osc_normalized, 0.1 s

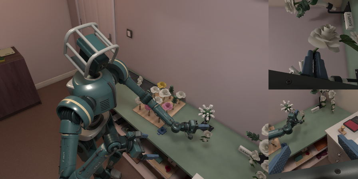R 439 -176 412, 63 59 -51, 68 -73 0, 110. L 708 257 218, 92 40 6, -3 22 -98, 4. Base. Camera 554 -680 1147, -30 73 -61, 92 39 2

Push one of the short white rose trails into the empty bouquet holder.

[0.000, 0.000, 0.000, 0.000, 0.000, 0.000, -1.00, -0.003, 0.012, 0.001, 0.000, 0.000, 0.000, 0.99, 0.000, 0.000, 0.000]
